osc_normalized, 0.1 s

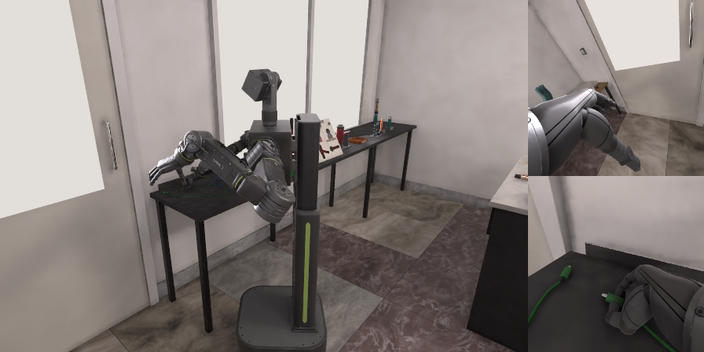R 567 -420 1, 37 38 -85, 72 -70 0, 2, tips 14 29 90, 15 49 91, 6 38 53, -8 34 48, -18 34 44. L 379 350 351, 17 -30 -94, -98 -12 -14, 81, tips 13 10 103, 18 -89 104, 3 -90 105, -11 -90 102, -24 -88 86. Base. Camera 13 1380 743, 4 -94 -34, -100 -4 -1

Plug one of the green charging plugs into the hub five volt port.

[-0.030, -0.032, 0.063, 0.000, 0.018, -0.029, 1.00, 0.000, 0.000, 0.000, 0.000, 0.000, 0.000, 0.000, 0.000, 0.000, 0.000, 0.000, 0.000, 0.000, 0.000, 0.000, 0.000, 0.000, 0.000, 0.000, 0.000, 0.000, -1.00, 0.000, 0.000, 0.000, 0.000, 0.000, 0.000, 0.000, 0.000, 0.000, 0.000, 0.000, 0.000, 0.000, 0.000, 0.000, 0.000, 0.000, 0.000]
